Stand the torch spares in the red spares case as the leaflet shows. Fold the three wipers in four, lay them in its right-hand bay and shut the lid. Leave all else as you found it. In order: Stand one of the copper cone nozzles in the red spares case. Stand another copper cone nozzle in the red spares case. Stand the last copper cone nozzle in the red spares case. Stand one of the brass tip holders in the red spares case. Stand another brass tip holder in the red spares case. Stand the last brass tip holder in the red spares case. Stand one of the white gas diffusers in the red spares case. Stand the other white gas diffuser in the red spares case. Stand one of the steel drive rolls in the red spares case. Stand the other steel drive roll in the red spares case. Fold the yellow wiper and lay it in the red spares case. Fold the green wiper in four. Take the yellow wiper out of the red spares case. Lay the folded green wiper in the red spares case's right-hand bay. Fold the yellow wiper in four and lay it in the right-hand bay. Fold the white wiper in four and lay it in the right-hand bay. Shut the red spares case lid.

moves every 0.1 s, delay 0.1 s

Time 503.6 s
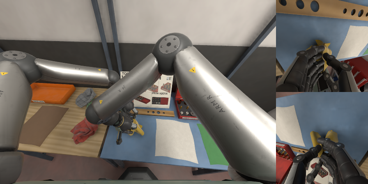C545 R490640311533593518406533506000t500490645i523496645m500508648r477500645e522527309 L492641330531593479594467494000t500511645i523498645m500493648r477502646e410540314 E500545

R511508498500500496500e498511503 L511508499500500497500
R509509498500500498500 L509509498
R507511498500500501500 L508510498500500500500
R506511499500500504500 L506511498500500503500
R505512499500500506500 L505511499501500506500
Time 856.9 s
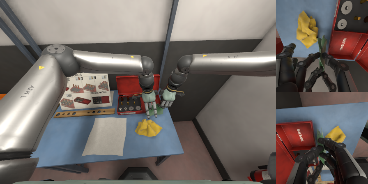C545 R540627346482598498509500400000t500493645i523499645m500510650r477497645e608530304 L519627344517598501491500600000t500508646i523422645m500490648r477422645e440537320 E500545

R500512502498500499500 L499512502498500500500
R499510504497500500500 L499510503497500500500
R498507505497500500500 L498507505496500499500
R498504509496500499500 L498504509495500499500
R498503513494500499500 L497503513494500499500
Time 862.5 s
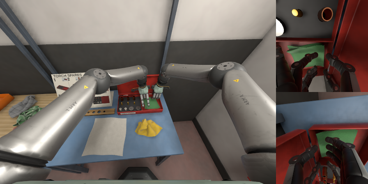C545 R534651392481597515509517402021t500480645i523518646m500519647r477518646e580549320 L514652390516597518491483598020t500520645i523397629m500482646r477398629e460555320 E500545

R499493501502500500500 L498493500502500500500
R499493500502500500500 L498494500502500500500
R499493499502500500500 L499493499502500500500
R499493499 L499493499
R499494499 L499494499501500500500
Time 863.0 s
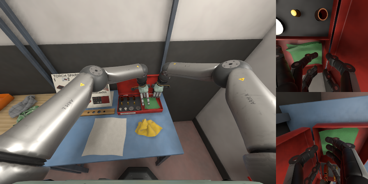C545 R534648393481597518509520402021t500480645i523518646m500519647r477518646e582547319 L514648391516597521491480598020t500520645i523397629m500482646r477397629e458553320 E500545

R499494499501500500500 L499495499
R499494499 L498495498
L498495498
hold
hold
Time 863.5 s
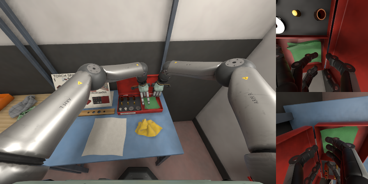C545 R534646393481596519509521403021t500480645i523518646m500519647r477518646e583546319 L514646391516596522491480597020t500520645i523397629m500482646r477397629e457552320 E500545

hold
R500495495499500500500 L499495495t500503500m500497500
R501490491498499499500 L498490490498500501500
R502484486497499498500 L496484485497501502500m500498500
R502482481496498498500 L496481480496502502500
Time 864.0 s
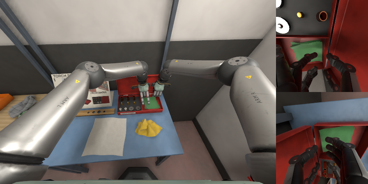C545 R535642390482597516510518402021t500480645i523518646m500519647r477518646e584543318 L513642388514597519492482598025t500522645i523397629m500479646r477397629e455548320 E500545

R503482477496497497500 L494483475495504502500
R503486473496495496500 L492486472495506503500
R503489470496493496500 L490490469496507503500
R504492468496492496500 L488493466496508503500
R504494467496493496500 L487495466496508504500e488488499
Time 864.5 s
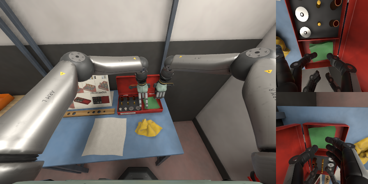C545 R537636375487599508521511403021t500480645i523518646m500519647r477518646e590535315 L509636372511599510504489599026t500522645i523397629m500479646r477397629e446540320 E500545

R504495466496493496500 L488495466496508504500e489487498
R504495466496493496500 L489494466496508503500
R504494467497493497500 L489495466496508503500
R503494470497493497500 L489495469496508503500
R503495473497494497500 L491496472496507503500
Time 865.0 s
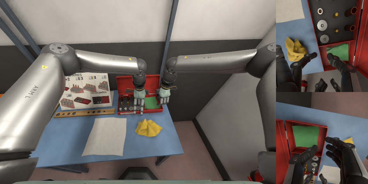C545 R540633358493600501534503406021t500480645i523518646m500519647r477518646e595530311 L503633354506600503520496598026t500522645i523397629m500479646r477397629e439534319 E500545

R502497479498495497500 L493497479497505502500
R501497486498497498500 L494497486498503501500
R500498493 L497498492
R500499497
hold
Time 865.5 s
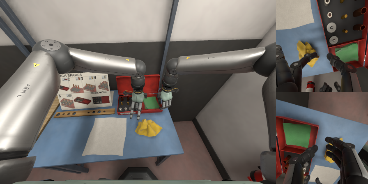C545 R541632352497600498539500408021t500480645i523518646m500519647r477518646e597529310 L501632348504600499525500597026t500522645i523397629m500479646r477397629e437533319 E500545

hold
hold
hold
Rt500498501i500505502m500502501r500505502
Rt500484505i500519504m500515504r500518504
Rt500467505i500548502m500536504r500548502
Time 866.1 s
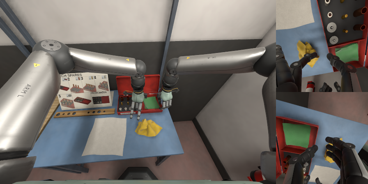C545 R541632352497600498539500408027t500477647i523523648m500522648r477523648e597529310 L501632348504600499525500597026t500522645i523397629m500479646r477397629e437533319 E500545

Rt500452500i500567490m500548500r500567490
Rt500456496i500560484m500542496r500560484
Rt500469494
Rt500483495i500517490r500517490
Ri500512491r500511492
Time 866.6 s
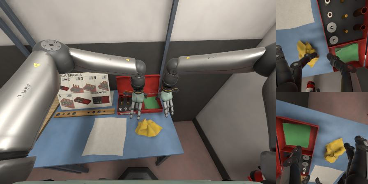C545 R541632352497600498539500408126t500427646i523594636m500572647r477593636e597529310 L501632348504600499525500597026t500522645i523397629m500479646r477397629e437533319 E500545

Rt500497498r500508494
R499499498500499500500t500502499m500497499r500507495
R499500497t500506500m500494500 L499500497500501500500
R499500495501499500500t500509500m500491500 L499500495500502501500
R499500494501498500500t500511500m500490500 L499500494500502501500
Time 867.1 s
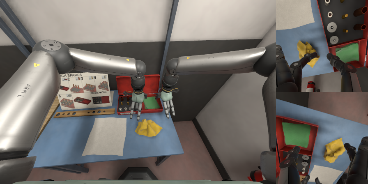C545 R541632351496600498540500408119t500430645i523602630m500567647r477602630e597529310 L501633347503600499526500596026t500522645i523397629m500479646r477397629e437533319 E500545

R499500493500497500500t500510500m500489500 L499500493500502500500
R498501492500497499500t500508500m500489500 L498501492501503500500
R498501491500497499500t500506500m500489500 L498502491501504500500
R498501490501497500500t500506500m500489500 L498502491500504500500
R498502488501496500500t500506500m500489500 L499502489500504500500
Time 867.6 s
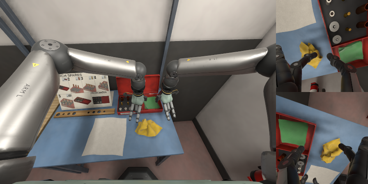C545 R541633347497600499545500411091t500442646i523602630m500551647r477601631e598529309 L501634343503600500532500595026t500522645i523397629m500479646r477397629e436532319 E500545

R498502488500495499500t500507500m500489500 L499502488500505500500
R498502487500495499500t500508500m500489500 L499502487500505501500
R498502487500496499500t500509500m500489500 L498502487500505501500
R498502487500496500500t500509499m500488499 L498502487500505500500
R498502488501495500500t500509499m500488499 L498502488500505500500
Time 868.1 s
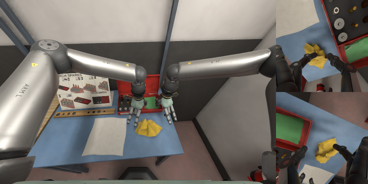C545 R540635341498600499553500415066t500452646i523602630m500535647r477601631e599529309 L501635337502600500541500591026t500522645i523397629m500479646r477397629e435532319 E500545

R497503488501495499500t500509500m500488500 L499502487500505501500
R497504488500495499500t500509500m500490500 L499502487500505501500
R498504489500495499500t500510500m500496500 L499502488500505500500
R498504490500495500500t500511500m500496500 L498502488500506500500
R497504490500496500500t500512500 L498502487500506500500
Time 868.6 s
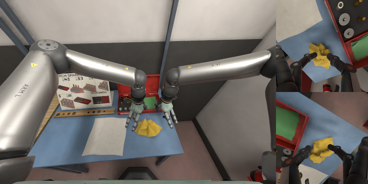C545 R539637335499600500561500421041t500464645i523602630m500523646r477601631e599530309 L500637331501600499550500587026t500522645i523397629m500479646r477397629e435532319 E500545

R497505490501496499500t500512500 L498502488501505501500e501498500
R497507490501497499500t500502499m500497499 L499503490501505501500e504498500
R497508490500498500500t500504499i500498501m500491498r500499500 L499503490500505500500e502500500
R497509490t500503500i500500499m500500501r500502498 L500503491500505500500
R497509491500498500500t500505500i500501499m500502501r500502498 L500504491500504500500
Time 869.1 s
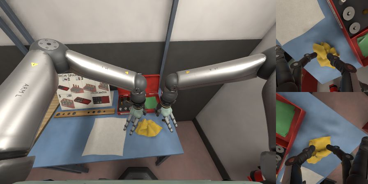C545 R538642330500600500565500424026t500473645i523600631m500517646r477599633e598532311 L500639326500600500558500581026t500522645i523397629m500479646r477397629e436532319 E500545

R497510492 L500506490500504500500
R496510492500498500500t500503500r500504496e495504504 L500509490500503500500
R496510493 L500510490500503500500
R497510494500498500500 L500510491500503500500
R497509494r500502498 L501510493500502500500
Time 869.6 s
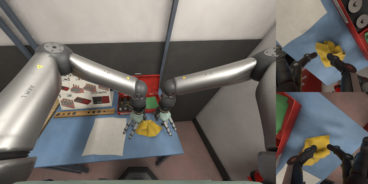C545 R537648327500600500567500426026t500477645i523603629m500521647r477599632e596535312 L500644321500600500563500577026t500522645i523397629m500479646r477397629e437535320 E500545

R497508495 L501509495500502500500
R498507495500499500500 L501508496500502500500
R498505496 L501506496
R498504497r500503498 L500504497500501500500
R498503498 L500503497
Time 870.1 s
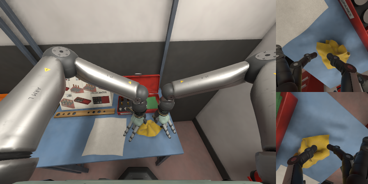C545 R536652325500600500568500427026t500477645i523603629m500521647r477598633e595538313 L501648319500600500566500576026t500522645i523397629m500479646r477397629e439538320 E500545

R499502498r500504496 L500502498500501500500
R499500498500499500500 L499501498
hold
hold
hold
R500501499 L500502499
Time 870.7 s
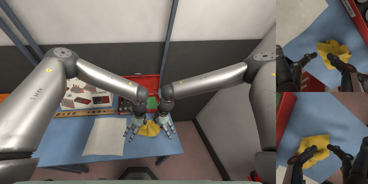C545 R535653325500600500569500428026t500477645i523603629m500521647r477602629e595538314 L501649319499600500566500575026t500522645i523397629m500479646r477397629e439538320 E500545

R500503498 L501505499
R499506498 L501508498
R499508498500501500500 L502510498501500499500
R499508498 L502512499
R499508498e499511502 L501512499
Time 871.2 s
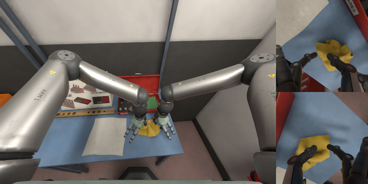C545 R535656324500600500568500427026t500477645i523603629m500521647r477602629e594541314 L502653318500600500566500575026t500522645i523397629m500479646r477397629e441542321 E500545

R499508498e502515501 L500512499
R499508498e501514501 L500512498
R499509499e501512501 L500513498
R499508499501500500500 L499511499
R499506498 L499509499
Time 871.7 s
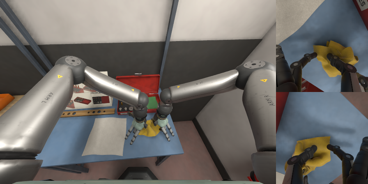C545 R535661324500600500568500427026t500477645i523603629m500521647r477602629e595547315 L503660318500600500566500575026t500522645i523397629m500479646r477397629e442547322 E500545

R499503499 L499506499
L499503499
R500500499
hold
hold
hold
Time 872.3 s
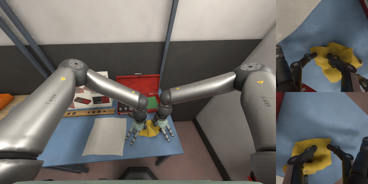C545 R535662324500600500568500427026t500477645i523603629m500521647r477602629e595548315 L503663318500600500566499575026t500523645i523397629m500479646r477397629e443548322 E500545

hold
L500499499t500501500
hold
L500500500
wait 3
R499500499
R499501499 L499500499
R499501499 L499501499t500500501
R499501499 L500502499
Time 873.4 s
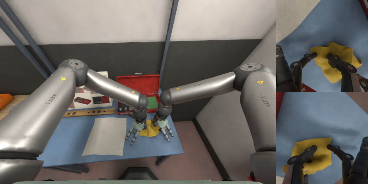C545 R535663324500600500568500427026t500477645i523603629m500521647r477602629e595548315 L503663319500600500566499575026t500523645i523397629m500479646r477397629e443549322 E500545

R499502499 L500502499
R500502499
R500502499 Lt500502501
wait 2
Rt500503500m500497500 Lt500497500m500503500
Rt500504500m500496500 Lt500495500m500505500
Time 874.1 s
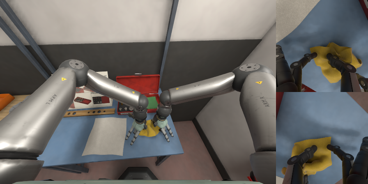C545 R535663324500600501568501427025t500478645i523603629m500521646r477602629e595549316 L503663319501600501566499575024t500521645i523397629m500479646r477397629e443549322 E500545

Rt500504500m500496500
R500501499t500504500m500496500 Lt500495500m500505500
R500501498t500504501m500496501 Lt500495500m500505500
Lm500505500
Rt500504500m500496500 Lt500496500m500505500
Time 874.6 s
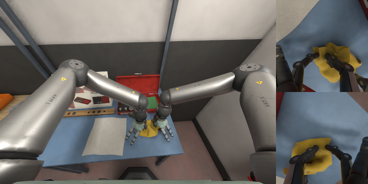C545 R535663324500600501568501427014t500483645i523603629m500515646r477602629e595548315 L503663319501600501566499575011t500515645i523397629m500486647r477397629e443549322 E500545

Rt500505500m500495500 Lt500496500m500505500
Rt500505500m500495500 Lt500496500m500505500
Rt500505500 Lt500496500m500505500
Rt500504500m500496500 Lt500496500m500506500
R500502499t500504500m500496500 Lt500495500m500506499
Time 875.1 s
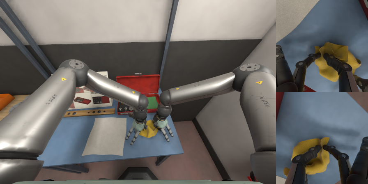C545 R535663324500600501568501427001t500490645i523603629m500509646r477602629e595549315 L503663319501600501566499575003t500512645i523397629m500491648r477397629e443549322 E500545

Rt500504500m500496500 Lt500495500m500507499
Rt500504500m500495500 Lt500498499m500506498
Rt500503499i500499501m500496498 Lt500493497i500502502m500513494r500503503
R500502498t500507497i500496503m500489495r500497503 Lt500489495i500506505m500519491r500506505
Rt500511495i500494505m500483492r500494505 Lt500488495m500520490
Rt500512495i500494505m500482492r500494505 Li500507505r500506505
R500501498i500494505r500494505 L499501499i500506505r500506505
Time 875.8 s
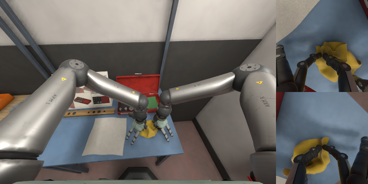C545 R535663324500600501568501427000t500491645i523599632m500508647r477599632e595548315 L503663319501600501566499575000t500510645i523402633m500493647r477403633e443549322 E500545

Ri500494505r500494505 Li500507505r500507505
Ri500493505r500493505 Li500507504r500507505
Ri500493505r500493505 L499502499i500507504r500507504
R501502498r500493504 Li500507504r500507504
Ri500495503r500493504 Li500507504r500506504
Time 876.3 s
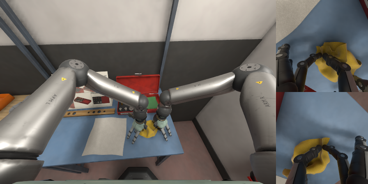C545 R535663324500600501568501427000t500491645i523590639m500508647r477590639e595549315 L503663319500600501566499575000t500510645i523412640m500493647r477412640e443549322 E500545

Rr500493504 Li500507504r500507503
Rr500493504 Li500506503
Ri500497501 Li500505502r500502501
Ri500497501 Lr500503501
Ri500497502
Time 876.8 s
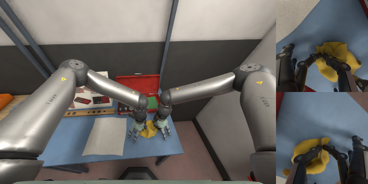C545 R535663324500600501568501427000t500491645i523584642m500508647r477581644e595549315 L503663319501600501566499575000t500510645i523421645m500493647r477419644e443549322 E500545

Ri500495502r500499500
hold
Ri500498501r500499500
Ri500498501r500498501
Rt500511495
R500500499m500483492 L499500499m500518491
R500498499 L499498499
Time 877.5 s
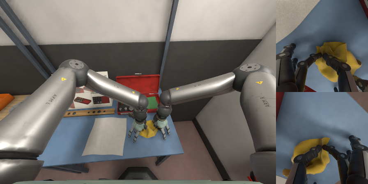C545 R535663324500600501568501427000t500491645i523578645m500508647r477578645e595549315 L503663319500600501566499575000t500510645i523422645m500493647r477422645e443549322 E500545

R500494499 L499494499t500490496
R501490498 L499490499
R501487498499500500500t500510495 L498487498m500517492
R500486498m500484493 L498486497499499501500
R501486498500501499500 L497487498499497501500
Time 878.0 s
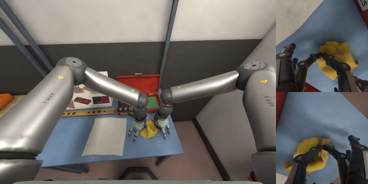C545 R536658324500600500568500427000t500491645i523578645m500508647r477577645e596545314 L502659318500600500566500575000t500509645i523422645m500494647r477422645e442545321 E500545

R502486498500504499500 L497487498500495500500
R502486498500507500500 L495487498500492500500
R503487496500508500500 L495487497500491500500
R503487496500508500500 L495487497500490500500
R503486497500508500500 L494487497500490500500
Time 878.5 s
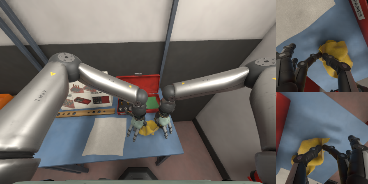C545 R537651323500600500560500420000t500490645i523578645m500508647r477577645e600541312 L500652317500600500556500583000t500509645i523422645m500494647r477422645e438542321 E500545

R503487497500507500500 L494487497500491500500
R502489497500507499500 L495489497500493500500
R502491497499506499500 L497491498500494500500
R501493498500504500500 L497493498500495500500
R500496499
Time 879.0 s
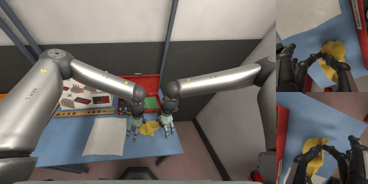C545 R539645322501600499550499413000t500490645i523578645m500508647r477577645e602539310 L498646317500600500543500590000t500509645i523422645m500494647r477422645e434539320 E500545

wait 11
R500499499
hold
hold
hold
hold
R499497499500501500500 L499497499500499500500
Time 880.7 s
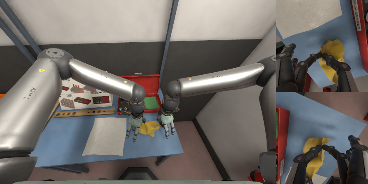C545 R539645322500600500549500413000t500491645i523578645m500508647r477577645e602538310 L498646317500600500542500591000t500509645i523422645m500494647r477422645e434539320 E500545

R499494498500502500500 L499494498500497500500
R499492498500503500500 L498492498500496500500
R500490497500504500500 L498490498500496500500
R500488497500504500500 L498488498500494500500
R500486497500505500500e500490497 L497486498500493500500
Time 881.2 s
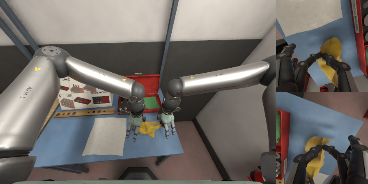C545 R539641321500600500544500410000t500491645i523578645m500508647r477577645e603536309 L497641316500600500535500594000t500509645i523422645m500494647r477422645e433537320 E500545

R500483497500506500500t500510496 L496484498500492500500
R499481497500507500500 L496481497500491500500e495487496
R499481496500507500500 L496481497500491500500
R500481496500507500500 L497481497500491500500
R500481497500507500500 L497481497500491500500
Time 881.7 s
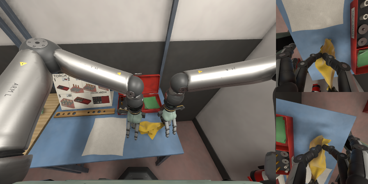C545 R540631320500600500532500405000t500491645i523578645m500508647r477577646e605530306 L496631315500600500519500598000t500509645i523422645m500494647r477422645e429530318 E500545

R500481497500506500500 L497481497500492500500e497482494
R499480496499505499500 L497481497500494500500e497477492
R499481496499504499500 L497480497500495500500e496482493
R499481497499504500500e499483494 L497481496499495500500e494487494
R499480497499504500500e498478491 L498481497499496500500
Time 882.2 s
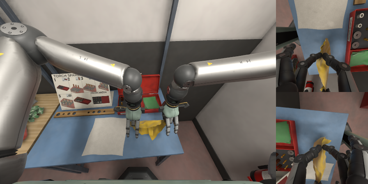C545 R540621318500600499522499403000t500491645i523578645m500508647r477577646e606523303 L494621314500600499507501600000t500509645i523422645m500494647r477422645e427521314 E500545

R499481497499503500500e498482492 L498481497499496500500
R499481497499503500500 L497481496499496500500
R500481497500503500500 L497481496499496500500
R500481497500503499500 L498481496499496500500
R500481496499504499500e498485492 L498481496499496500500e497484491
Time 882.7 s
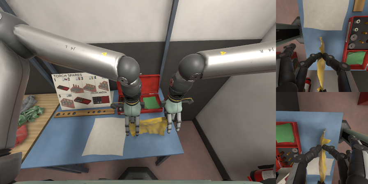C545 R540611317500600498517498401000t500491645i523578645m500508647r477577646e607516298 L493611313500600498499503600000t500509645i523422645m500494647r477422645e424516311 E500545

R499481496499504500500e497480489 L498481497500496500500e498478488
R499482496499503500500e498484491 L498483497500496500500e498483490
R499485497499502500500 L498485496499497500500
R499487498500502500500 L498487497499497500500
R499489499500502500500 L498489499
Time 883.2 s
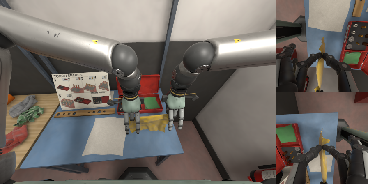C545 R540602316500600497511497401000t500491645i523578645m500508647r477577646e606509294 L493603312500600497492503600000t500509645i523422645m500494647r477422645e422508306 E500545

R499492499 L499492499500499500500
R500494498500501500500 L499494498500499500500
hold
hold
hold
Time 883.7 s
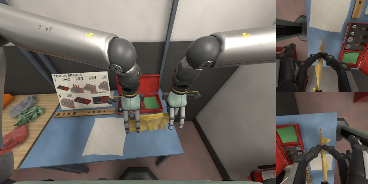C545 R540600316500600496509496400000t500491645i523578645m500508647r477577646e607508293 L492600311500600497491503600000t500509645i523422645m500494647r477422645e422507305 E500545

hold
hold
hold
hold
hold
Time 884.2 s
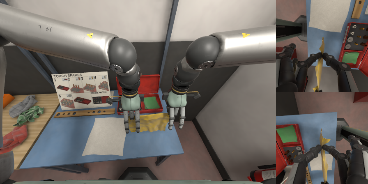C545 R540600316500600496509496401000t500491645i523578645m500508647r477577646e607508293 L493600311500600496491504600000t500509645i523422645m500494647r477422645e422507305 E500545

hold
R499499499
hold
hold
hold
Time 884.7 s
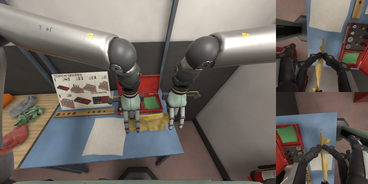C545 R540600316500600496509496401000t500491645i523578645m500508647r477577646e607508293 L493600311500600496491504600000t500509645i523422645m500494647r477422645e422507305 E500545

hold
hold
hold
hold
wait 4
R500500497 L499500497
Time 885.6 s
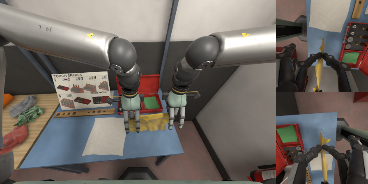C545 R540600316500600496509496401000t500491645i523578645m500508647r477577646e607508293 L493600311500600496491504600000t500509645i523422645m500494647r477422645e422507305 E500545

R500501496 L499501496
R500502495499500500500 L500502495499499500500
R500503493 L500503494
R500504492 L500504493
R500505492499500499500 L500505491
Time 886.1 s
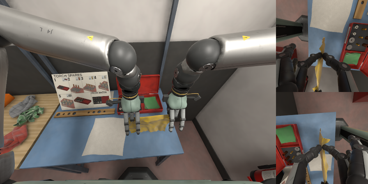C545 R540601313500600495509495401000t500491645i523578645m500508647r477577646e608509293 L493602309500600495490505599000t500509645i523422645m500494647r477422645e422508306 E500545

R500505490 L500506490499501500500
R500506489 L500507490
R500508489499500500500 L500508489499500500500
R500510490 L500510489
R500512495498500500500 L500512494498500499500
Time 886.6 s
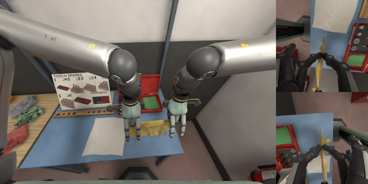C545 R540606308501600494509494401000t500491645i523578645m500508647r477577646e608511294 L493606304500600494491506599000t500509645i523422645m500494647r477422645e423510308 E500545

R499514500 L499514501
R498513506499500500500e494505508 L498513507499500500500
R498512509 L498512510499499500500
R499511510 L498511510
R499511510499500500500 L498511510499500500500
